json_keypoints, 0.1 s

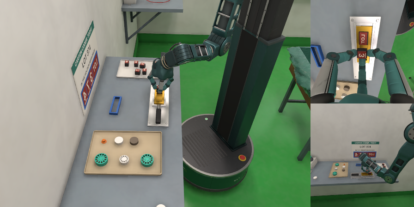R 435 13 68, 5 -11 -99, -50 86 -13, 17, tips 0 -22 152, 18 10 151, -6 4 151. Base. Camera 886 803 857, -34 -63 -70, -88 48 0
{"arm": {"points": [428.6, 26.3, 186.9, 444.3, -3.3, 70.2, 425.9, 28.6, 65.5], "thumb": [0.0, -22.3, 151.9], "index": [18.1, 10.4, 151.5], "middle": [-6.4, 3.7, 151.0]}, "base": [0.0, 0.0, 0.000]}

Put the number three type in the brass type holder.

{"arm": {"points": [429.4, 27.9, 184.2, 440.7, 3.7, 66.7, 429.7, 22.7, 63.8], "thumb": [0.0, -13.0, 147.9], "index": [8.1, 0.4, 145.5], "middle": [-2.9, 1.4, 148.8]}}
